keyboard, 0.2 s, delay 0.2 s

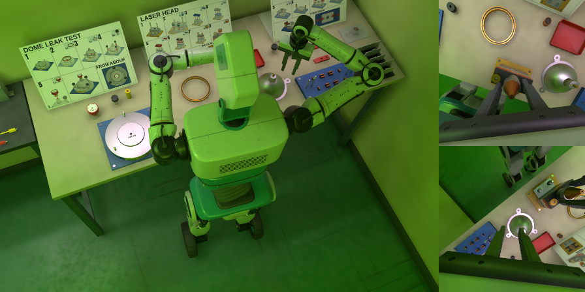R 354 1395 1006, 0 100 0, -92 0 40, 35. L 141 1484 956, -1 100 0, 64 1 77, 56. Base. Camera 2506, 4 91 42, 100 -5 0

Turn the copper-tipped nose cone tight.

L> q11 x22
